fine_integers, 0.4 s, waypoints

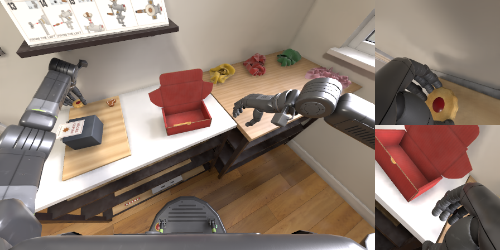R 422 -213 148, 8 7 -99, 78 61 11, 40, tips 15 20 125, 21 74 126, 4 74 126, -12 75 122, -27 77 109. L 606 561 69, 0 0 -100, -24 -97 0, 50, tips 15 -14 125, 21 -78 126, 4 -79 126, -13 -71 121, -28 -74 109. Base. Camera 105 0 537, 60 0 -80, -1 -100 0
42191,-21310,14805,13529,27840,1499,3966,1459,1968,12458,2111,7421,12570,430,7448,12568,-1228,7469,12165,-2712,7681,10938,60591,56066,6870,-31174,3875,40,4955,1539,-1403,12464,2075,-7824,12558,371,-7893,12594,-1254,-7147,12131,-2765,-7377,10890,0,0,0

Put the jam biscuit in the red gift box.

42148,-21321,14822,13527,27837,1504,3965,1471,1946,12459,2108,7441,12572,434,7455,12565,-1225,7476,12162,-2800,7720,10936,56863,41473,8207,-30733,6698,69,3466,1608,-2537,12341,2077,-7138,12486,398,-7528,12466,-1258,-7174,12135,-2745,-7389,10890,-3,-17,1
